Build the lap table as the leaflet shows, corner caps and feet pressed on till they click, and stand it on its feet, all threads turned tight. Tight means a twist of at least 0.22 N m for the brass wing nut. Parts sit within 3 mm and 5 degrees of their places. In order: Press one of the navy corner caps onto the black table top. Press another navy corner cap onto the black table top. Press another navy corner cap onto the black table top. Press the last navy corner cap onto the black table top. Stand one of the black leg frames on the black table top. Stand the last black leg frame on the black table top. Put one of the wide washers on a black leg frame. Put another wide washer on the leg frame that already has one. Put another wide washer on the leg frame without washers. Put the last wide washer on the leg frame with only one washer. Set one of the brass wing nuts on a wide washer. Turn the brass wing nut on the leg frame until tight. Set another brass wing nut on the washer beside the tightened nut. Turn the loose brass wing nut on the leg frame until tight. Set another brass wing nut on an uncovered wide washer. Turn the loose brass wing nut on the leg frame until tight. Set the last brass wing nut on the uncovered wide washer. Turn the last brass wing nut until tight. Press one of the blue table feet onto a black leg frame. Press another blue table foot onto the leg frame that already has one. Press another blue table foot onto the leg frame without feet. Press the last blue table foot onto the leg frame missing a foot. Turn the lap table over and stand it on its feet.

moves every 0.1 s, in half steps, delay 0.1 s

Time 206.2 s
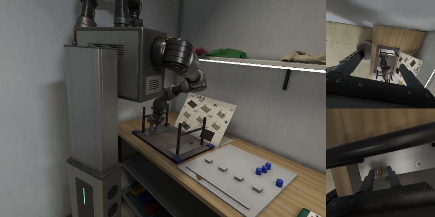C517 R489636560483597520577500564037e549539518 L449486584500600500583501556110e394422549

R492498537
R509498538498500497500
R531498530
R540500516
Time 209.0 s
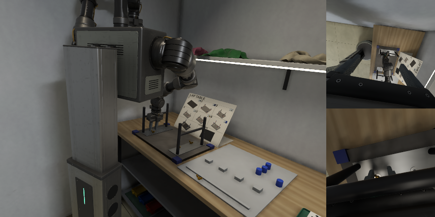C517 R490636566489599512577500564037e537537523 L448486584500600500583500556110e394421549

R543500502
R546500471
R543500446
R514500444
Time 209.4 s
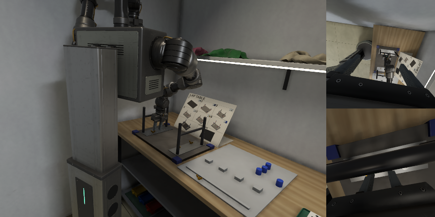C517 R498636565489599513577500564037e543536521 L448487585500600500583500556110e394421549

R480500460e506500498
R459500480
R458500495
R466498511
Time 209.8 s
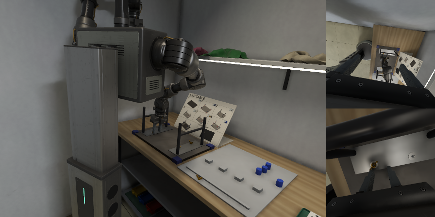C517 R495636558489599513577500564036e547536520 L449486584500600500583501556110e394422549

R476498519
R487498516
hold
R499500503
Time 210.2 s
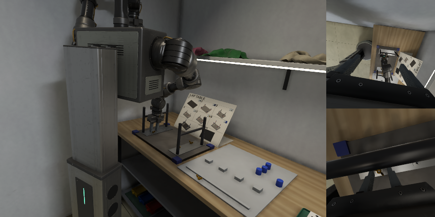C517 R491636560489599513577500564037e542537521 L449486584500600500583500556110e394422549

hold
R499500506
R489500520
R485500535
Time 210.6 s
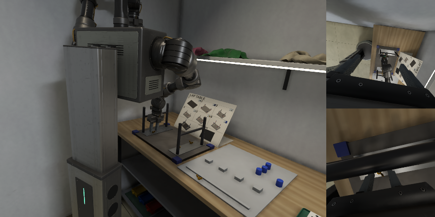C517 R490636561489599513577500564037e541537522 L449486584500600500583500556110e394422549

R502500538
R526500531
R539498517
R543498502
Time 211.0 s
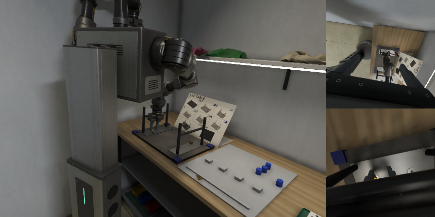C517 R492636568489599513577500564037e537536523 L448486584500600500583500556110e394422549

R544500469
R540502445
R514502444
R480500460
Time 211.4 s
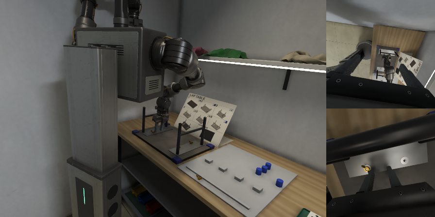C517 R500636561489599513577500564036e547536520 L449487585500600500583500556110e394422549

R461500479
R458500495
R465500510
R474500518499496503500
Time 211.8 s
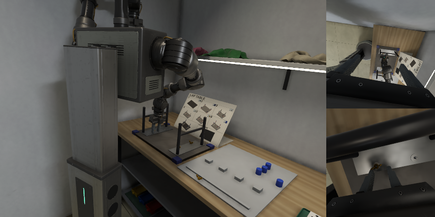C517 R493636558489599513577500564037e546537520 L449486584500600500583500556110e394422549

R480500514506478508500
R482504503513456515492
R493506497515442519500
R498504497514442520464
